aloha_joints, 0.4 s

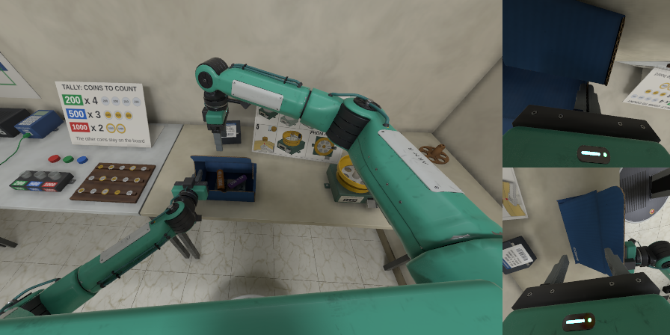R joints 87 5 -80 71 87 -99 -17, 630 63 1036, -7 1 -100, -99 13 7, 72. L joints 18 38 -50 118 -31 -54 73, 603 165 901, 97 -10 -20, 10 99 -3, 2. Torso joints 655. Base. Head -4 48. Camera 135 -4 1444, 66 -5 -75, -7 -100 0
[0.315, 0.670, -0.876, 2.068, -0.545, -0.935, 1.281, 0.02, 1.513, 0.088, -1.393, 1.244, 1.525, -1.735, -0.289, 0.65, 0.655, 0.000, 0.000, 0.000, -0.069, 0.837]

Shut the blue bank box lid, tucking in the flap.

[0.309, 0.671, -0.871, 2.068, -0.557, -0.920, 1.297, 0.00, 1.474, 0.125, -1.405, 1.376, 1.500, -1.715, -0.200, 0.65, 0.655, 0.000, 0.000, 0.000, -0.068, 0.837]
